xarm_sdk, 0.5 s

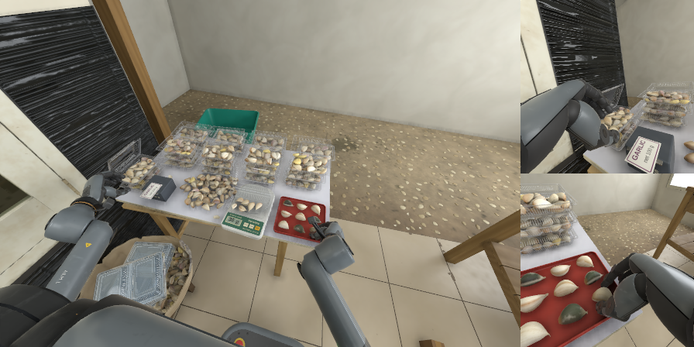R 502 -82 18, 30 43 -85, 71 -70 -10, 12, tips 17 27 124, 25 67 125, 6 44 75, -13 40 67. L 424 613 146, 71 1 -71, -49 -71 -50, 32, tips 17 -22 124, 26 -70 125, 6 -71 125, -15 -71 121. Base. Head 16 46. Camera 127 22 660, 67 19 -72, 28 -96 0
right.set_servo_cartesian([501.5, -82.3, 18.2, -173.1, -30.9, 42.1])
right.set_gripper_position(106)
right.move_thumb(17.1, 26.8, 123.9)
right.move_index(25.3, 66.6, 125.3)
right.move_middle(5.6, 43.9, 75.0)
right.move_ring(-13.1, 40.1, 66.9)
left.set_servo_cartesian([424.0, 613.4, 146.1, -144.5, -29.8, -54.0])
left.set_gripper_position(283)
left.move_thumb(17.0, -22.3, 123.8)
left.move_index(25.7, -70.4, 124.7)
left.move_middle(5.6, -71.0, 124.5)
left.move_ring(-14.8, -71.4, 120.9)
base.move(0.0, 0.0, 0.0)
head.move(16.0, 45.9)

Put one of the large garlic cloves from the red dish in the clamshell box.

right.set_servo_cartesian([500.7, -82.4, 15.8, -172.8, -30.6, 42.0])
right.set_gripper_position(0)
right.move_thumb(17.9, 39.8, 120.8)
right.move_index(24.1, 52.8, 121.4)
right.move_middle(5.6, 43.9, 72.0)
right.move_ring(-13.1, 40.1, 63.9)
left.set_servo_cartesian([424.2, 613.4, 146.1, -144.6, -29.8, -54.0])
left.move_thumb(17.0, -21.6, 123.8)
left.move_index(25.8, -70.6, 125.2)
left.move_middle(5.6, -71.5, 124.5)
left.move_ring(-15.2, -71.8, 120.9)
head.move(15.9, 45.9)
